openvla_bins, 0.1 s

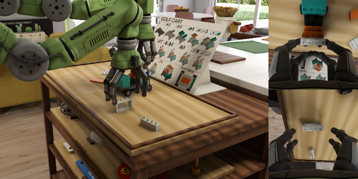R -24 17 925, -1 94 34, 79 -20 57, 97, tips 19 -56 147, 18 57 146, -18 56 147, -18 -57 146. L 33 -105 1135, -1 94 33, -61 -27 75, 56, tips 18 35 146, 18 -37 146, -18 -5 139, -18 5 139. Base. Camera 404, 1 -94 -34

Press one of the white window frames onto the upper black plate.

128 128 128 128 128 128 197 128 128 128 128 128 128 128 128 128 128 128 128 128 130 128 128 128 128 84 128 128 128 128 128 128 128 128 128 128 128 128 128 128 128
